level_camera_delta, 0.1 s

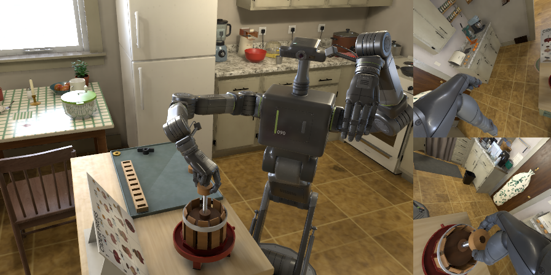R 17 712 1010, 0 100 0, 87 0 -49, 42, tips 14 14 124, 24 71 125, 7 72 126, -10 43 56, -22 42 51. L 388 409 870, 0 100 0, 40 0 92, 96, tips 15 12 123, 21 -106 124, 4 -106 125, -13 -107 122, -28 -104 102. Base. Camera 999, 1 46 89, 100 -3 0

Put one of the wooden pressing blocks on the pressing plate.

R502501502501500500485t501522496i499490497m500487496r500500500l500500500 L500500500500500500500 B500500500
